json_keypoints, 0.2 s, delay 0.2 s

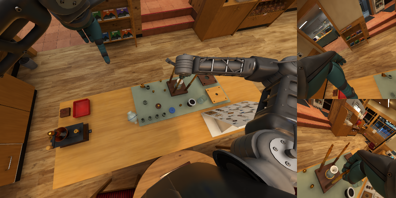R 422 -406 272, 1 0 -100, 20 -98 0, 3, tips 14 38 124, 25 56 126, 6 55 125, -10 43 56. L 531 -38 564, 0 0 -100, -100 0 0, 96, tips 15 12 123, 21 -106 124, 4 -106 125, -13 -107 122. Head -31 67. Camera 210 -30 797, 33 -20 -92, -52 -86 0
{"right": {"points": [420.6, -406.7, 391.9, 419.4, -395.3, 271.9, 424.0, -417.5, 271.9], "thumb": [14.3, 37.7, 123.7], "index": [24.6, 55.7, 125.7], "middle": [5.6, 55.0, 124.7], "ring": [-10.0, 43.2, 55.8]}, "left": {"points": [531.2, -38.6, 683.9, 473.3, -38.5, 563.8, 589.3, -38.4, 563.9], "thumb": [15.1, 12.0, 123.1], "index": [21.1, -105.7, 124.2], "middle": [4.0, -106.2, 125.3], "ring": [-12.5, -106.9, 121.6]}, "head": [-0.541, 1.171]}

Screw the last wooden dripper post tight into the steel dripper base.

{"right": {"points": [422.3, -405.8, 392.8, 425.6, -397.5, 272.7, 418.3, -416.1, 272.9], "thumb": [16.7, 51.5, 118.9], "index": [21.8, 46.3, 122.1], "middle": [5.5, 50.4, 122.3], "ring": [-10.0, 43.3, 55.8]}, "left": {"points": [531.3, -38.7, 683.7, 473.2, -38.7, 563.7, 589.2, -38.6, 563.7]}}
